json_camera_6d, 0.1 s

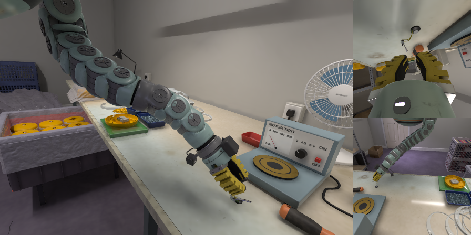R 150 156 413, 64 77 -4, 48 -36 80, 18. Camera 335, 8 -95 -31
{"arm": {"position": [0.150, 0.156, 0.413], "rotation": [-0.599, 0.535, 0.595, 0.479, -0.356, 0.802], "gripper": 0.018}}

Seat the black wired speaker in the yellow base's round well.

{"arm": {"position": [0.156, 0.164, 0.400], "rotation": [-0.584, 0.565, 0.583, 0.491, -0.327, 0.808], "gripper": 0.016}}
